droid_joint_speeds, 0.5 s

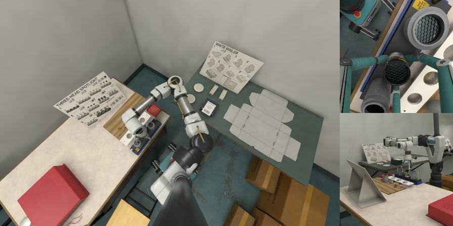R joints 97 30 -92 119 -92 88 -101, 385 -15 64, 0 0 -100, 99 17 0, 35, tips 0 -24 197, 20 13 198, -21 12 197. Torso joints 250. Base. Camera 130 -45 988, 26 -25 -93, -70 -71 0

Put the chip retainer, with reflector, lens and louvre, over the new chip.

[0.01, 0.01, 0.01, -0.01, 0.02, 0.01, -0.02, 0.88, 0.000, -0.005, 0.003, 0.007, 0.004, 0.006, -0.007, 0.004, 0.005, 0.000, 0.000, 0.000, 0.000]
